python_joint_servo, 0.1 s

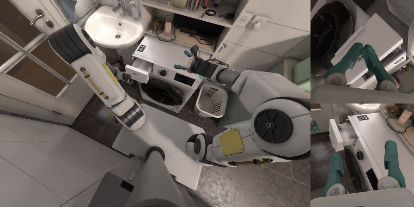R joints -13 1 5 133 -74 -41 23, 423 66 1088, 44 81 -39, 87 -28 41, 72. L joints 69 33 20 139 -23 -21 -87, 338 412 840, 54 20 -82, 66 50 56, 0. Torso joints 636. Camera -8 24 1512, 33 15 -93, 41 -91 0
right.servo_j([-0.226, 0.021, 0.082, 2.313, -1.299, -0.722, 0.398])
right.gripper.move(0.072)
left.servo_j([1.197, 0.570, 0.348, 2.419, -0.399, -0.368, -1.517])
left.gripper.move(0.000)
torso.move(0.636)

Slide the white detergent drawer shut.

right.servo_j([-0.225, 0.021, 0.082, 2.313, -1.300, -0.724, 0.398])
left.servo_j([1.029, 0.656, 0.335, 2.335, -0.159, -0.277, -1.413])
